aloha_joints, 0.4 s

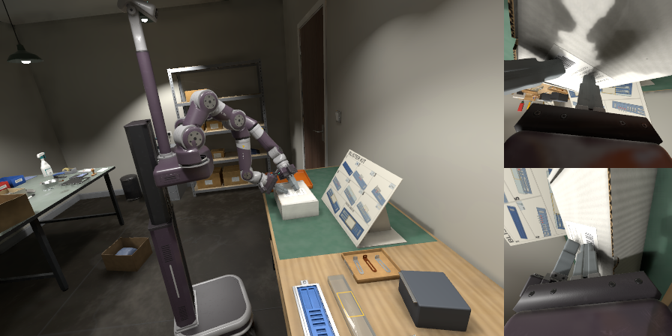R joints -21 35 78 66 33 -56 -90, 485 -136 92, 81 -18 -55, -54 13 -83, 0. L joints -24 62 37 44 -101 -29 62, 544 -145 98, 21 -61 -76, 95 31 1, 0. Torso joints 879. Base. Camera 49 -1187 618, 24 92 -32, 95 -29 -11
[-0.426, 1.085, 0.652, 0.773, -1.761, -0.498, 1.088, 0.00, -0.365, 0.618, 1.369, 1.149, 0.584, -0.982, -1.565, 0.00, 0.879, 0.000, 0.000, 0.000]

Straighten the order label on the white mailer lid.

[-0.428, 1.081, 0.660, 0.783, -1.760, -0.499, 1.086, 0.00, -0.361, 0.628, 1.365, 1.143, 0.583, -0.972, -1.569, 0.00, 0.879, 0.000, 0.000, 0.000]
